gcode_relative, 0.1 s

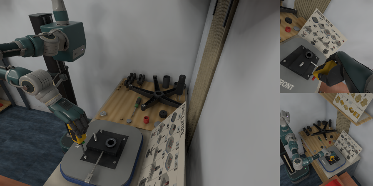R 409 -501 967, 0 -6 -100, 100 0 0, 34, tips 26 23 124, 20 74 126, 4 71 126, -12 68 121, -28 87 110. Base. Camera 741 -842 1429, -20 80 -57, 97 25 2

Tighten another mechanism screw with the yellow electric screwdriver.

G91 G1 X0.2 Y0.0 Z-0.4 A0.0 B0.0 C0.0 S19.6
